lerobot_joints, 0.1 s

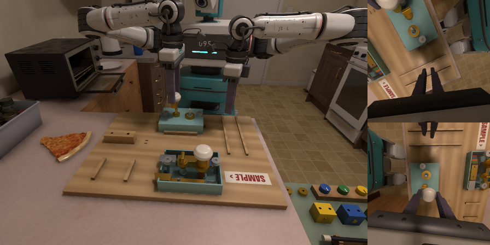R joints 109 27 -86 110 111 -96 -5, 367 -73 1044, 0 0 -100, 100 -2 0, 47. L joints 113 38 -95 122 110 -89 -16, 341 121 1005, 0 0 -100, -99 16 0, 15. Torso joints 343. Base. Camera 968 95 1331, -83 -18 -53, -22 98 0
{"right_j1.pos": 109.5, "right_j2.pos": 27.3, "right_j3.pos": -85.9, "right_j4.pos": 109.5, "right_j5.pos": 110.9, "right_j6.pos": -96.5, "right_j7.pos": -5.1, "right_grip.pos": 37, "left_j1.pos": 112.8, "left_j2.pos": 38.0, "left_j3.pos": -94.9, "left_j4.pos": 122.1, "left_j5.pos": 110.3, "left_j6.pos": -88.6, "left_j7.pos": -15.9, "left_grip.pos": 11, "t1.pos": 342.6, "forward.pos": 0.0, "left.pos": 0.0, "turn_left.pos": 0.0}

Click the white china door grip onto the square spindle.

{"right_j1.pos": 110.4, "right_j2.pos": 20.3, "right_j3.pos": -85.4, "right_j4.pos": 107.3, "right_j5.pos": 111.9, "right_j6.pos": -95.0, "right_j7.pos": -0.5, "right_grip.pos": 29, "left_j1.pos": 112.8, "left_j2.pos": 38.0, "left_j3.pos": -94.8, "left_j4.pos": 122.1, "left_j5.pos": 110.3, "left_j6.pos": -88.6, "left_j7.pos": -15.9, "left_grip.pos": 11, "t1.pos": 342.9, "forward.pos": 0.0, "left.pos": 0.1, "turn_left.pos": 0.0}
